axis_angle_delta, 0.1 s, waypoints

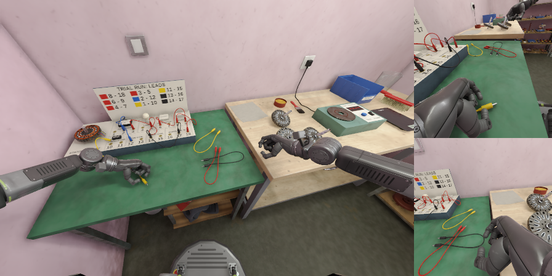R 460 -230 989, 3 67 -74, 100 -4 0, 11, tips 18 28 106, 17 66 108, 7 43 75, -10 40 66, -21 39 60. L 390 296 866, -33 -37 -87, -75 66 0, 11, tips 18 -29 106, 17 -66 108, 7 -44 74, -10 -40 66, -22 -39 60. Base. Head 0 45. Camera 74 0 1458, 70 0 -71, 0 -100 0

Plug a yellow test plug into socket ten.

right position: 0.0 -0.1 0.0; rotation: -0.81 0.21 0.55 0.4; gripper: 1.2; thumb: 0.0 -0.1 0.0; index: 0.0 0.0 0.0; middle: -0.1 0.0 0.0; ring: 0.0 0.0 0.0; little: 0.1 0.0 0.0
left position: 0.0 0.0 -0.3; rotation: 0.96 -0.22 -0.15 0.4; gripper: 1.2; thumb: 0.0 0.0 0.0; index: 0.0 0.0 0.0; middle: 0.0 0.0 0.0; ring: 0.0 0.0 0.0; little: 0.0 0.0 0.0
base: 0.0 0.0 -0.1
head: -0.8 -0.5
